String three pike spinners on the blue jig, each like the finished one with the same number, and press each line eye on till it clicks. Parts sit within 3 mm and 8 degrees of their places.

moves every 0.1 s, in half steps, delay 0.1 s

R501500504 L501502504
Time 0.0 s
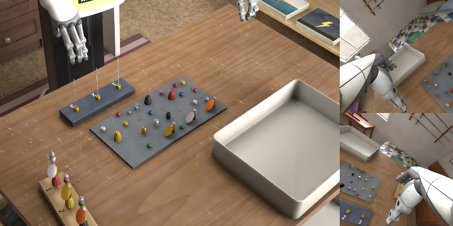C544 R451728544500600500556500417104t509490633i525612635m507613635r489613631e366726572 L559724590500600500444500583104t509510633i525388635m506387635r489387631e578714684

Ri499500500m500498500
Ri497500500m499479498r500489501
Ri494500500m498453484r499455493 L499500502
Ri493500499m500441458r499437468
Rm501458454r500446443
Rm502482466r501475449 L501502504
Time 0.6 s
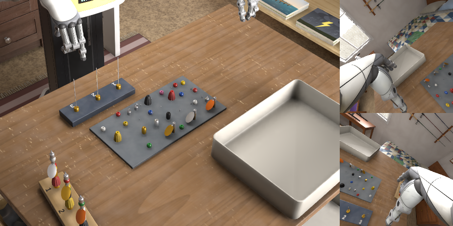C544 R451727544500600500556500417075t509490633i517612634m506551598r488548600e366726572 L559724590500600500444500583104t509510633i525388635m506387635r489387631e578714684

Rr501494476
Rm500499493r501499493
R499502502m500500495r501500497
hold
Rr500501498
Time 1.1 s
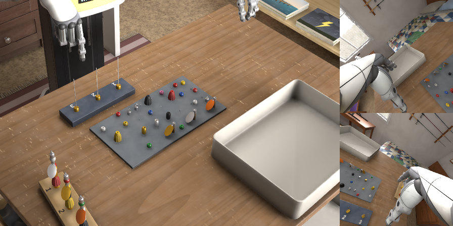C544 R451728544500600500556500417074t509490633i517612634m506547581r489543573e366726572 L559724590500600500444500583104t509510633i525388635m506387635r489387631e578714684

hold
hold
R510506497t501505501i500492502
R522516491501500498500t501508501i499488502
R536534482502500494500t502510500i500486501
R544550475503502492500t502510500i500488499
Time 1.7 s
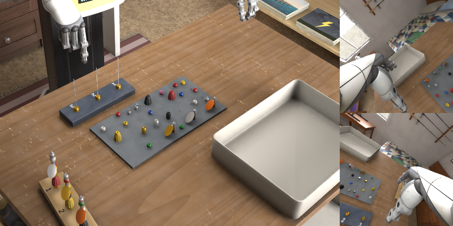C544 R455730542501600501557500418063t510496634i516603636m507547580r489543571e367727571 L559724590500600500444500583104t509510633i525388635m506387635r489387631e578714684

R547562474503502491500t502510499i500490495
R546566477505502491500t502510496i500491492
R541570478505502491500t502510493i499491490
R539572479504502489500t502510490i500491492
R534574482505502487500t502510492i500490496
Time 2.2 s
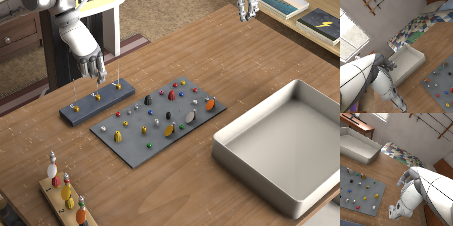C544 R467747535509599506555500417037t513513629i516585626m507547580r489543571e372737568 L559724590500600500444500583104t509510633i525388635m506387635r489387631e578714684

R531576483505502487500t502510495i501495499
R529580484504502489500t502508498i501496500
R525580487504502489500i500496500
R521582488504502489500t500502501i500499500
R518582491503502491500t499500502i501493498m500500499r500500499
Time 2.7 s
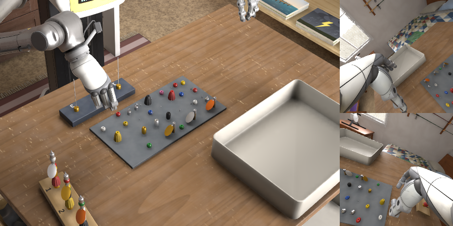C544 R476770530521597511553498415021t515525622i517576624m507547580r489543571e372752567 L559724590500600500444500583104t509510633i525388635m506387635r489387631e578714684

R513580494503502492500t499495500i500499500m500499500r501500500e506552502
R510574497502500494500t500498499m500500501r500500501e503548503
R506560500501500496500t501503499m500500501r500500501
R504540501t501510498i501493498m500500499r500500499
R501522503t502517496i503484494m500500497r500500497
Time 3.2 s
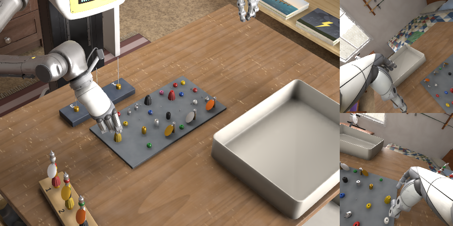C544 R479787528525596513553497415020t515524622i517574624m507547580r489543572e372762568 L559724590500600500444500583104t509510633i525388635m506387635r489387631e578715684

Rt500501500i500501500m500501500r500500499
Rm500500501r500500501
Rm500500502
hold
hold
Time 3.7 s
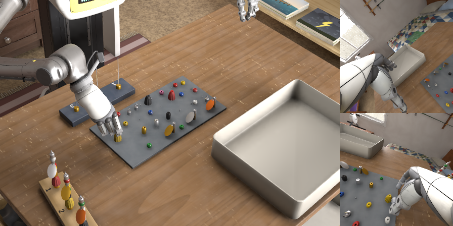C544 R479789528525596512553497415017t516528622i518574623m507547580r489543571e371763568 L559724590500600500444500583104t509510633i525388635m506387635r489387631e578715684

hold
hold
R499502504
R500502506
R501500504
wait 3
R508516509
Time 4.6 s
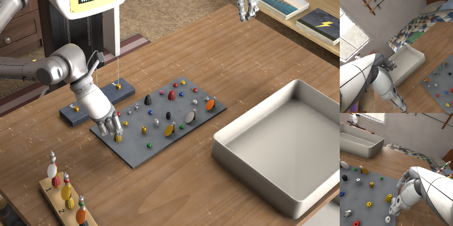C544 R479789529525596512553497415017t516527622i518574623m507547580r489543571e371763568 L559724590500600500444500583104t509510633i525388635m506387635r489387631e578715684

R516532514
R515546511
R506550506
R501536504
R501518504
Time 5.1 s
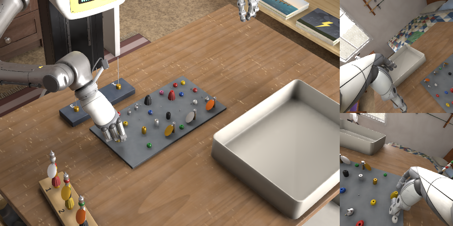C544 R481797530525596512553497415017t516527622i518574623m507547580r489544571e372767569 L559724590500600500444500583104t509510633i525388635m506387635r489387631e578715684

hold
hold
R499500502
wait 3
Rt500504500i500497500
Rt501505500i500496500
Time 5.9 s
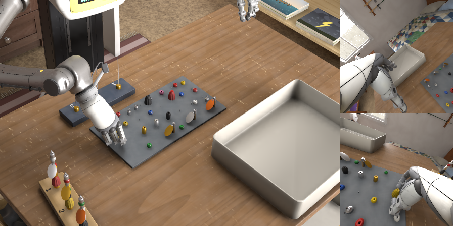C544 R481800530525596512553497415017t516527622i518574623m507547580r489544571e372768569 L559724590500600500444500583104t509510633i525388635m506387635r489387631e578715684

Rt501505500i500496500
Rt501505500i501496500
Rt501505500i501496500
Rt501505500i501496500
Rt501505500i500496500
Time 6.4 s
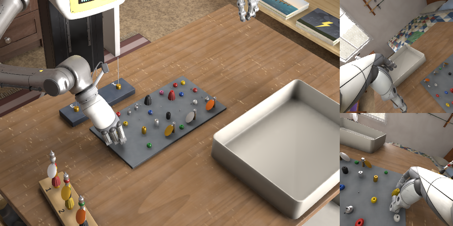C544 R481800530525596512553497415007t517535622i519568623m507547580r489544571e372768569 L559724590500600500444500583104t509510633i525388635m506387635r489387631e578715684

Rt500501499i500499499
Rt500502499i500497499m500500497r500500498
Rt500503499i500496499r500500497
R501498503m500500496r500500497
R501490503m500500497r500500497
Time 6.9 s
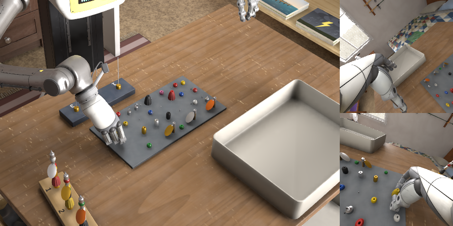C544 R481800530525596512553497415005t517536622i518567624m507547577r490544569e372768569 L559724590500600500444500583104t509510633i525388635m506387635r489387631e578715684

R498474506
R494454511500498500500m500500498r500501498
R489438526500496500500
R481426542500494500500
R476424557500492500500
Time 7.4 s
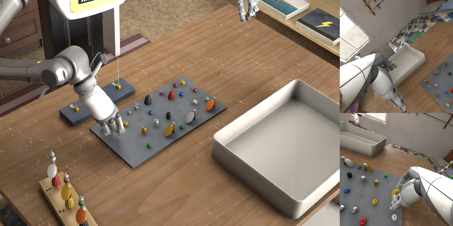C544 R480790533525596513554497416005t517536622i518567624m507547574r489544566e371764569 L559724590500600500444500583104t509510633i525388635m506387635r489387631e578715684

R471430566500488500500
R469436572502488501500
R465440577502488501500
R465444579502488501500e478474509
R467450579502488501500e480472510
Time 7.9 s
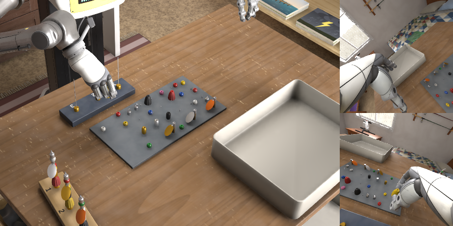C544 R472772550524596514561497421005t517536622i518567624m507547574r489545566e362753571 L559724590500600500444500583104t509510633i525388635m506387635r489387631e578715684

R469460574502490501500e480470510
R472472564e480476510
R479488550502496501500
R488506530
R494512517
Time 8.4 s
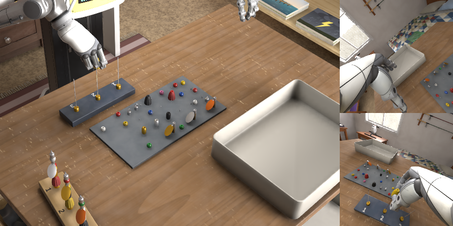C544 R464762568523596516566497425005t517536622i518567624m507547574r489545566e354747574 L559724590500600500444500583104t509510633i525388635m506387635r489387631e578714684

R497508508
hold
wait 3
R501502503
hold
hold
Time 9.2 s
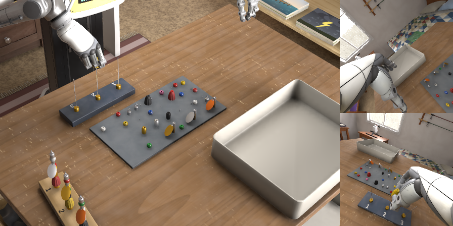C544 R463764570522596517567498426005t517536622i518567624m507547574r489545566e353748575 L559724590500600500444500583104t509510633i525388635m506387635r489387631e578714684

hold
R499502504
R499506504t499503499i501496498r500500499
R499508502t499503499
R499508502t499503499
R499508502t499503499
R501510503t499503499
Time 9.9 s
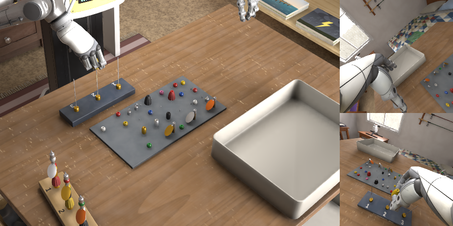C544 R463765570522596517567498426005t517536622i519567623m507547574r490545565e353748575 L559724590500600500444500583104t509510633i525388635m506387635r489387631e578714684

Rt499504499
Rt499504499
R499502504t499504499
Rt499503499
Rt499503499
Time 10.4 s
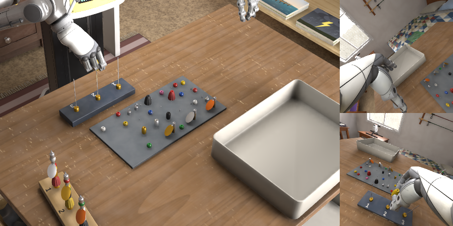C544 R463766570522596517567498426005t517536622i519567623m507547574r490545565e353749575 L559724590500600500444500583104t509510633i525388635m506387635r489387631e578714684

Rt499504499i500497499
R501502503t499504499
R501514503t499504499
R499530502t499504499
R499554502t499503499
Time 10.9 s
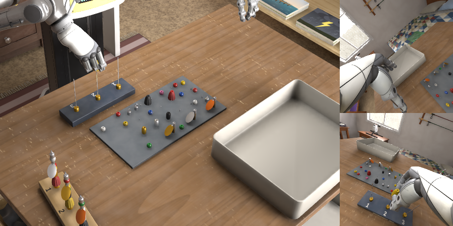C544 R463768570522596517567498426005t517536623i518567623m507547574r490545565e353749576 L559724590500600500444500583104t509510633i525388635m506387635r489387631e578714684

R499574504t499503499
R499580504t499504499
R501574504t499504499
R501560504t499503499
R499548502t499503499
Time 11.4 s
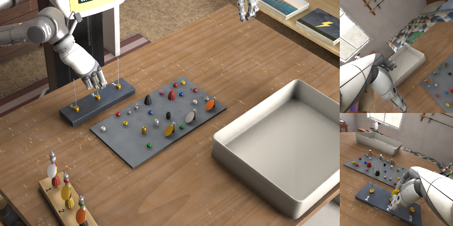C544 R463785570522596517567498426005t517536623i518567624m507547574r490545565e349757578 L559724590500600500444500583104t509510633i525388635m506387635r489387631e578714684

R499532502t499503499
R501518503t499503499
R501508504t499503499
Rt499503499
R499502502t499503499
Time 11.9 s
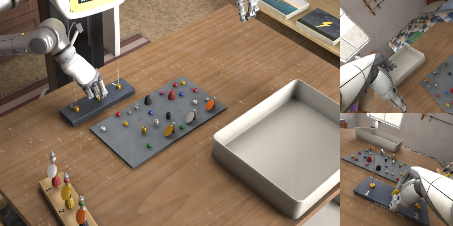C544 R463793570522596517567498426005t517536622i518567624m507547574r490545565e349760578 L559724590500600500444500583104t509510633i525388635m506387635r489387631e578714684

Rt499503499
Rt499503499
Rt499503499
Rt499502499i500498499
Rt500501500i500499500
Rt500499500i500501500
hold
Rt500498500i500501500
Ri500501500
Rt499495500i499505500
Rt499493500i499507500m500500503r500499503
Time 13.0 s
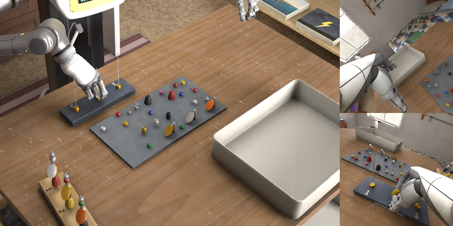C544 R463793570522596517567498426009t517533623i518570624m507547574r490545565e349760578 L559724590500600500444500583104t509510633i525388635m506387635r489387631e578714684

Ri499505500m500500505r500499505
Ri500501500m500500505
Rr500500503
Rm500500502
R501494503r500500501
R501486503
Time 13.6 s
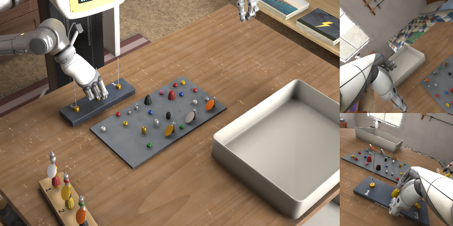C544 R463793570522596517567498426017t516527623i517574624m507547579r490544570e349760578 L559724590500600500444500583104t509510633i525388635m506387635r489387631e578714684

R499464502
R499438502
R505414504500504500500
R515400505500512500500
R537402504500520500500
